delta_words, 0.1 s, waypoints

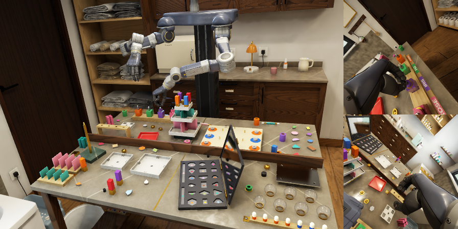R -238 431 1540, -2 100 -5, -18 -6 -98, 34, tips 15 22 124, 24 71 125, 7 72 126, -10 40 66, -22 39 60. L -131 635 1615, -7 100 1, 94 7 -35, 5, tips 15 -34 125, 24 -53 125, 6 -56 125, -10 -41 59, -22 -41 54. Base. Camera 752, -4 40 91, 100 9 0

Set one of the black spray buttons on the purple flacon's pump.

R right 0 tipaway 0 open 1t500500500i500500500m500500500r500500500l501500500 L open 18t500508500i500487500m500490500r500500502l500501502 B500500500
